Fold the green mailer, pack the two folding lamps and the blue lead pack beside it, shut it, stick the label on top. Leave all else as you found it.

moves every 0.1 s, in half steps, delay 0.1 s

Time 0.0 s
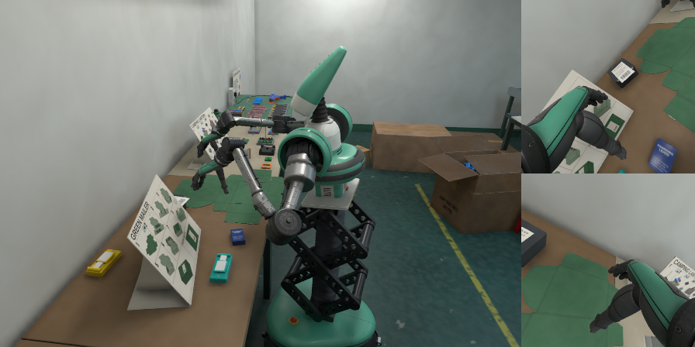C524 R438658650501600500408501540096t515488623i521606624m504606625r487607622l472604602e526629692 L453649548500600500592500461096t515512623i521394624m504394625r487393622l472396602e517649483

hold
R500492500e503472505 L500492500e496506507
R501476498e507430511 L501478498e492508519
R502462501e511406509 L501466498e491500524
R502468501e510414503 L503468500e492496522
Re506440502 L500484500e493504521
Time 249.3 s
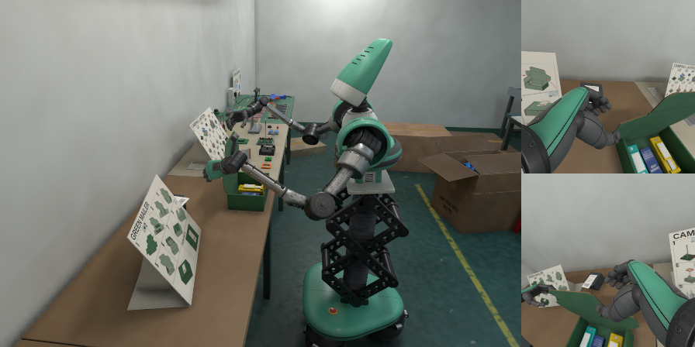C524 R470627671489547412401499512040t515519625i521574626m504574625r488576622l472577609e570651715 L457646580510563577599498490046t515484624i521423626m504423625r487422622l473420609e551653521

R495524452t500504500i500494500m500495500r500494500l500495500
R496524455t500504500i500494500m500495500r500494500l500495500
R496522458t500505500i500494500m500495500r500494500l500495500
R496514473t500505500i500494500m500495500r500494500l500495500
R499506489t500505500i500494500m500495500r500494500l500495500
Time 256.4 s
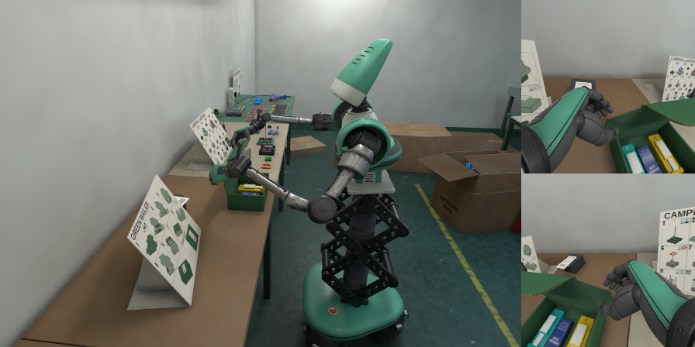C524 R472656676488565425401498514028t515524624i521567626m504567625r488567622l473574610e583639731 L461656592507565576599502488027t515475625i521434626m504433625r487432622l473428609e554659524

Rt500504500i500494500m500495500r500495500l500496500 Lt500495500i500506500m500505500r500506500l500505500
Rt500504500i500494500m500495500r500495500l500495500 Lt500495500i500506500m500505500r500506500l500505500
Rt500504500i500494500m500495500r500495500l500495500 Lt500495500i500506500m500505500r500506500l500505500
Rt500504500i500494500m500495500r500495500l500494500 Lt500495500i500506500m500505500r500506500l500505500
Rt500504500i500494500m500495500r500495500l500494500 Lt500495500i500506500m500505500r500506500l500505500
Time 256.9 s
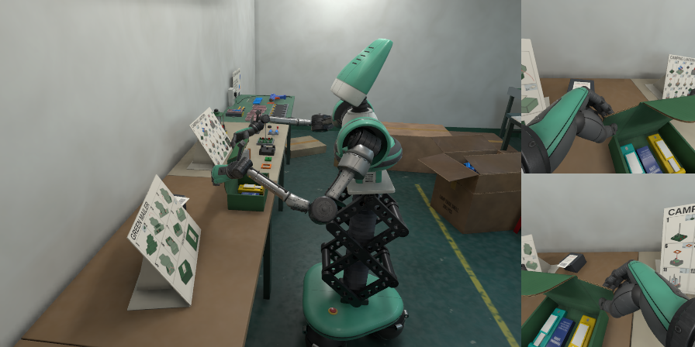C524 R472657676488565425401498514014t515530624i521558626m504559625r488559622l473566610e583639731 L461656592507565575599503488011t515468625i521443626m504441626r487442622l472436609e554659524

Rt500504500i500494500m500495500r500495500l500494500 Lt500495500i500505500m500505500r500506500l500505500
Rt500504500m500495500r500495500l500494500 Lt499495500m500506500l500506500
R503500500500504500500t500505500m500495500r500496500l500494500 L503500500500496500500t499495500l500506500
R513502497502522501500t500505500i500498499l500494499 L513502500500478500500t501490496i500508497m500502498r500505499l500509500
R525504495500542503500t500503500l500495499 L524504502499458502500t502480492i499513495m500503497r501506498
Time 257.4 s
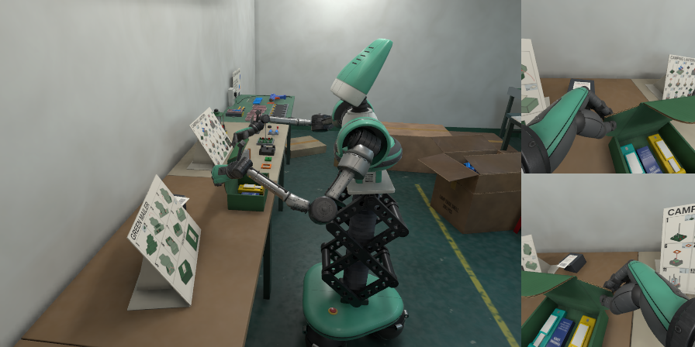C524 R472657676486565425401498516001t515536625i521552626m504552626r488552622l472557610e585638732 L461656592505565576600503491000t515463625i521448626m504448626r487448622l472445609e556660523

R535504490500552503500t500510496i500492497m500498498r500498499l500493500 L533504504500448503500t503472486i498516492m500506496
R534502487499554504500t502520492i499487495m500495497r500497498 L536502506502444504500i498515493m500505497e553542515
R528502482497554503500t503527487i498483492m500492495r501495498 L534504512503444503500t503472487i497515493m500506497r501506497e545548537
R528502476496554502500t503526488i498484493 L533504517504444501500e535548555
R529502472497554500500m501492496r501495498 L533504522504446498500t504473488i499516493
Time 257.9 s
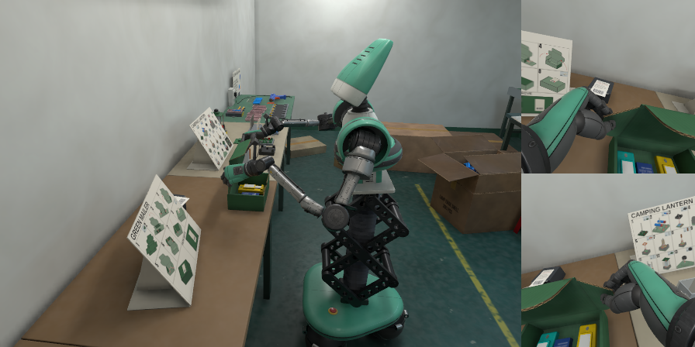C524 R478657674453564440419495558000t515538624i522550625m503551625r488552622l472549610e592642733 L467657593469565570593506536000t515461624i522450626m503448624r487448622l472451609e569670527

R527502468496552499500i498483493 L534504528504446498500
R522502458496546499500i499482492 L532504537504452498500
R518500450496538499500 L528504544503460497500i501518492m501505498
R510500444497528497500 L522504552503470497500
R503500443497520497500e449530442 L514504553503478497500i501520491r501501500
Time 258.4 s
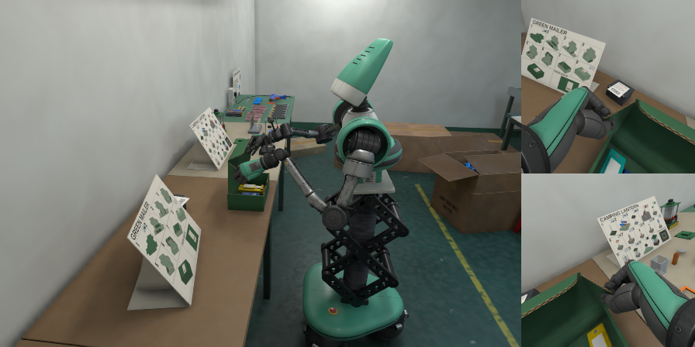C524 R484657666432563462449497586000t516538624i519552626m504550624r488548620l472549609e583656719 L475656599443563552570504571000t516461624i518447626m504450624r488453620l472451609e571677546

R500502459498510499500m501495498 L507504539
Rt500524489m501493497 L504504524501500498500t500475489i500522491r500501500
R500504484t498523490m501491496 Lt496477489r500501500
hold
R499504489t497519492i500480492m500492496 Lt497481492i499520493m501505498
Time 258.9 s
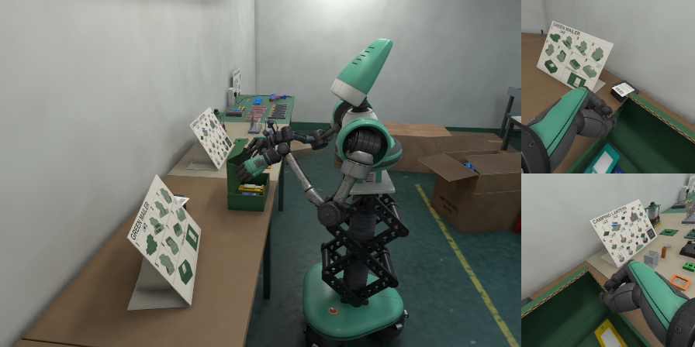C524 R484657662428563469458496591000t519540623i519556627m505552626r488547620l472549609e579658715 L476656603438563547563504578000t520459623i520443627m503448625r488454620l472451609e569678551

R496504505498486496500t499508497i500491497m500497498 L494504495503512497500t499492497i500509497m501502499
R494504526497478495500t501500500i501500500m500501500 L488502474504520495500t501500500i501500500m500500499
R489504545495464496500t501499500i501502500r500501500l500501500 L479504459505536497500t501501500i502498501m500499500r500499500l500499500e510488428
R484504554493450499500t500498500i501502500m500503500r500503500l500503500 L473504454506552499500t501501499i501493501m499497500r500497500l500497500e514478405
R498504556494440501500t500497500i500503500m500503500r500504500l500504500 L486502447506560499500t500501499i500493501m500497500r500496500l500496500e521468390
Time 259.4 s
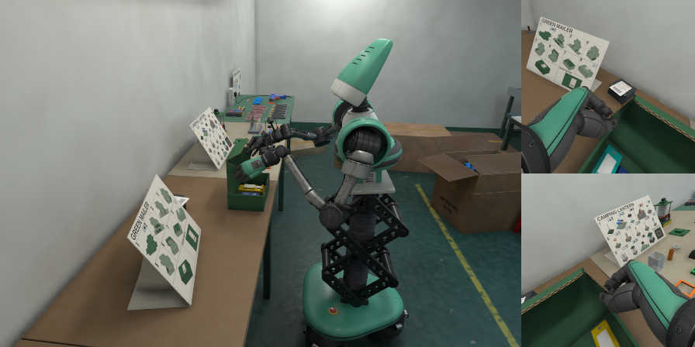C524 R482657668436563456442499582002t519538624i518557627m504553626r488548620l473549609e588651726 L473657598449563558576501565002t520461624i520443627m504447625r488453621l472451609e571675538

R519502552497436500500t500495500i500505500m500505500r500504500l500505500 L507500444504562501500t499504500i499495500m500495500r500495500l500495500
R512498551499442502500t498489500i501511499m500511500r500511501l499517501 L501498449502558501500t497511500i500489499m500490500r500484500l500484500
R485494550499450502500t497484501i501512499m500511500r500516501l499518500 L474496456500552500500t496516501m500485501r499479501l500484500
R456494541500456500500t497482501i502514499m500515500r500520501l500519500 L450496472500544500500t497518501i501486499m500484501r499478501l500480500
R441496524500462500500t498481500i501515499m500516500r499520501l500515500 L440498492502538501500t498519500i501487498m500483500r500481501l499484501
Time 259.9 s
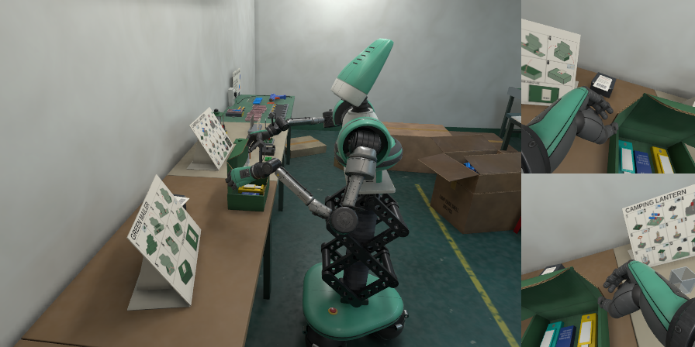C524 R483657679466562429410500544028t517524624i519569626m504566625r488563621l472568610e597633738 L471657587484562577598500521029t517475624i520429627m503433625r488433621l472433609e569664518

R436496496499464502500t499488500m500514500r499515501l501512499 L440498516502534501500t499512500m500487500l500485500
R439498476499468502500t499495500i501506500r500509500l501509499 L446496534500532500500t499506500r500493500l501491499
R459496474500478500500r500504500 L465496530500522500500t499501500
R483498486502490501500t500503500 L486498517
L499500504
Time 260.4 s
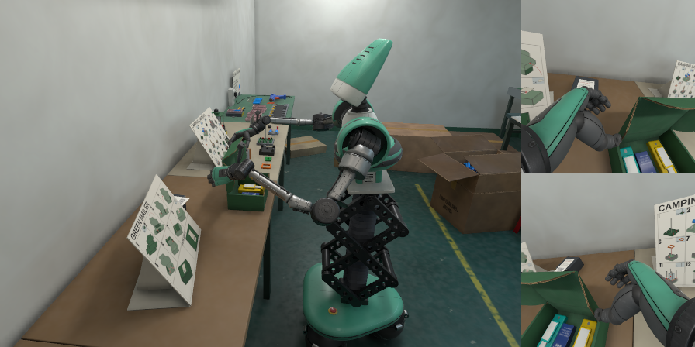C524 R470657677486561422402501519059t515508624i521582626m504582626r488582622l473584609e583639731 L459656592504561579600500494058t515490624i521418625m503417625r487417622l473415609e555659524

R503500500t500505500 Lt500498500
R500500500500502500500
Rt501504500
R502500491503504503500t501504500 L504500508497496503500
R510498472510514513500 L514498527493488515500
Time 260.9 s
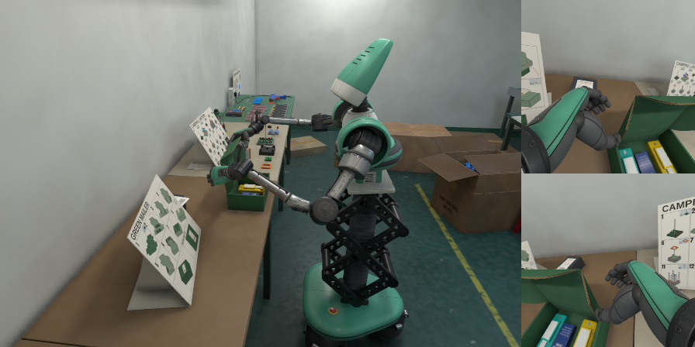C524 R470657677485561422402500519057t515510624i521582626m504582626r488582622l473585609e583639731 L459656592504562579600500495056t515489624i521418625m503417625r487417622l473415609e556660524

R515494453513512521500t501505500e517490511 L518494544491492524500
R512494445513488516500e493494499 L518492551492516519500t501499500
R502498450511464506500 L510496547492538509500
R499502455512454502500 L507502542489546504500
R504500457512452505500 L513502537488548505500
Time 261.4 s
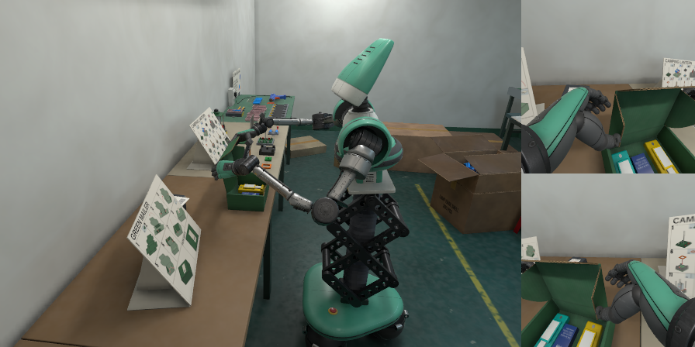C524 R472656667486567428401488508054t515513624i520582625m504582626r488582622l473585609e580638730 L463655602504567574598513482057t515490624i520417625m503417625r487417622l473415609e553659526

R520502444513446506500t500501500i502500500 L530502545488552508500t501498501i502500501
R525506435513450506500i506501501 L538506552491548508500t501497501
R521510437506464502500i509505503 L532510552495534503500i507494503
R506510471t501500500i507507502 Lt503495500i504496501
hold
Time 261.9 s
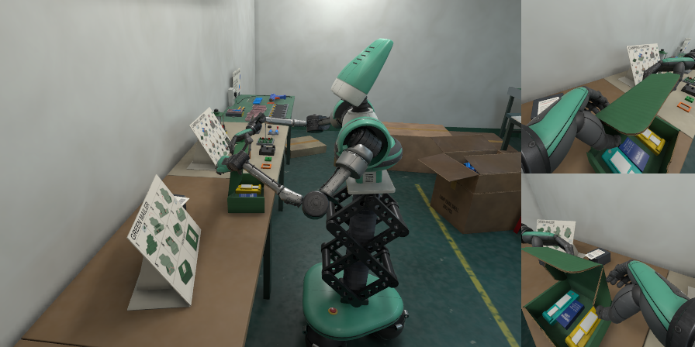C524 R476657660505574433404484476053t515514624i520582626m504582626r488582622l473585609e574639726 L468656608522574563586516452058t514490625i521418626m503417625r487417622l473415609e548656529

Rt501498500 L504500501500502500500t503495500
hold
Rt501498500i504502500 L503500503t502496500i499500500
hold
R504502483498494506500 L509504492501496506500
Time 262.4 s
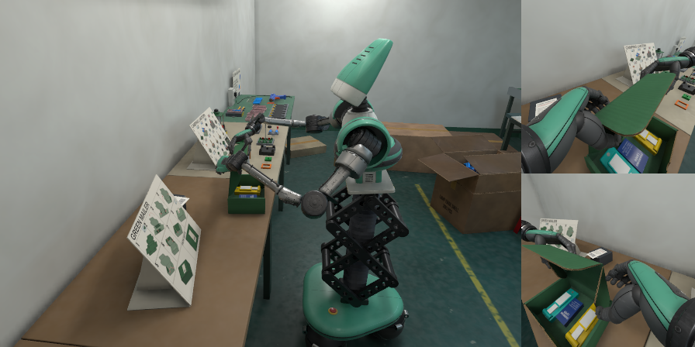C524 R476656660506574433404485475055t515512624i521583625m504582626r488583622l473585609e574639726 L468656608523574563585516451057t515489625i521417626m503417625r487417622l473415609e548656529

R506504464496486517500t501499500 L524508474504490517500t502496499
R510508451494480526500 L537512458507486524500
R512510448493478531500 L543514455510486526500
R519516458491480529500 L542516468511492527500
R529518477490486531500i502500500 L541520485511498530500
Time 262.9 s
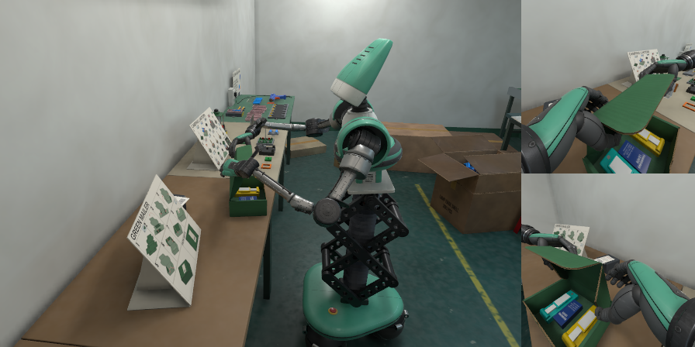C524 R477658651500572431413467464058t516511624i523584625m504582626r488583622l473585609e575646722 L475658600505572569585533460055t516487624i521417626m503417625r487417622l473415609e565663520

R535524495489490532500t499501500 L538522495510504532500
R537528499488490534500 L537526499512508533500t499499501
R535530498488490534500i500500501e544548484 L533530498512510533500t499500501
R531532497487488531500 L529536496513510531500
R528536497489486530500i499498500 L527542496513512531500t499500500
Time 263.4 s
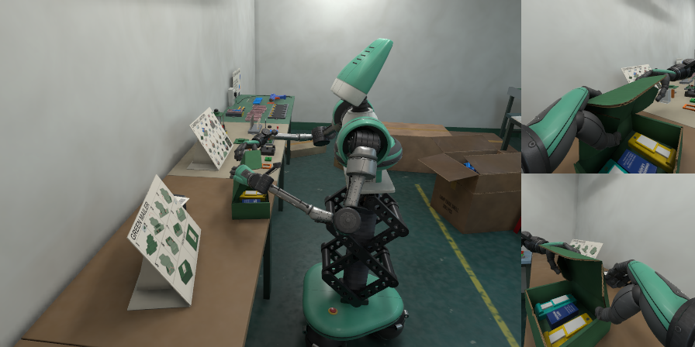C524 R484664650486563424430439462058t515511624i523586626m504582626r488583622l473585609e586658719 L483662599488564576569560460055t516487625i521417626m503417625r487417622l473415609e579670522

R527542496491484529500i499494500 L529558496513514531500
R498500496500500500500i499488500 L498500496500500500500t498500500i501501500
Ri500483500 L495502493503496497500 B500500500
Ri500485500
Ri500495500
